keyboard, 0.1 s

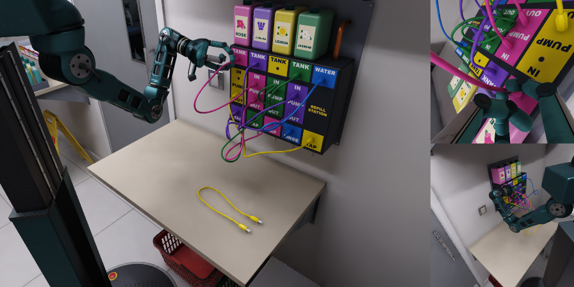R 50 351 1016, 96 28 -7, 5 7 100, 16, tips 0 29 106, 12 7 149, -5 3 146. Base. Camera 1713, -1 56 83, 100 2 0

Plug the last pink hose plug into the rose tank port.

> z14 index 11 7 3 middle -17 10 4
